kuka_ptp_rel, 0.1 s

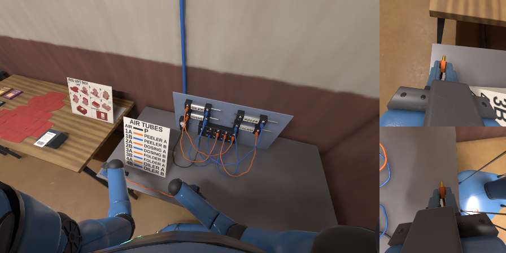R joints -52 4 76 -20 -111 148, 295 -59 838, -6 -60 -80, -99 13 -2, 16. L joints 29 4 75 -34 -52 56, 444 533 841, 21 62 -76, 94 -33 -2, 16. Torso joints 802. Base. Camera 105 3 1722, 62 3 -78, 4 -100 0

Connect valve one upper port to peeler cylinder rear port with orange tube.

R: PTP_REL {A1 -0.22, A2 -1.30, A3 3.84, A4 -2.33, A5 0.06, A6 -4.37}
R: GRIP(0.4)
L: PTP_REL {A1 -0.45, A2 -1.64, A3 4.27, A4 1.44, A5 -1.27, A6 -3.64}
L: GRIP(0.4)
